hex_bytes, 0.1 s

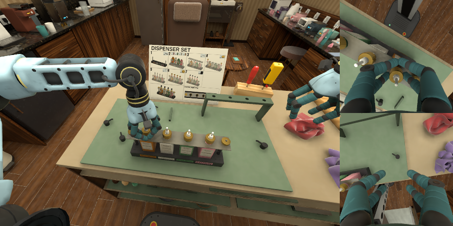R 398 289 260, 0 100 0, 96 0 -29, 43, tips 18 -30 131, 19 30 131, -19 30 131, -19 -30 131. L -78 382 247, 6 99 -15, -93 0 -37, 0, tips 19 10 127, 19 -2 124, -19 -21 131, -19 21 131. Base. Camera 547, 0 74 67, 100 0 0

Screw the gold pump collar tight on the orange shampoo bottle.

8008008008008008009CD8008008008008008008008008008008008007F37FA80080C8017ABFFF8008468228007A982B8007A883780085B839800800800
